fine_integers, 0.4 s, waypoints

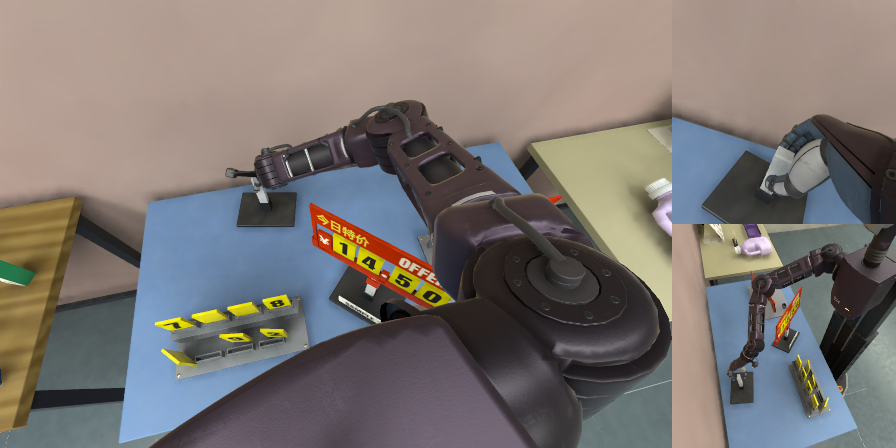R 610 -82 134, 17 35 -92, 89 -46 -1, 34, tips 12 16 105, 17 63 105, 3 62 105, -10 70 102, -23 71 92. Base. Camera 108 -35 735, 42 -24 -88, -50 -87 0
61003,-8199,13438,-24657,-14931,-4957,3396,1208,1603,10450,1743,6287,10525,317,6231,10497,-1046,7033,10246,-2303,7132,9200,0,0,0

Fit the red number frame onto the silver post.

61019,-8244,15659,-24657,-14930,-4956,3417,1225,1507,10403,1742,6194,10533,320,6277,10504,-1046,6233,10246,-2306,6435,9188,-9,0,1
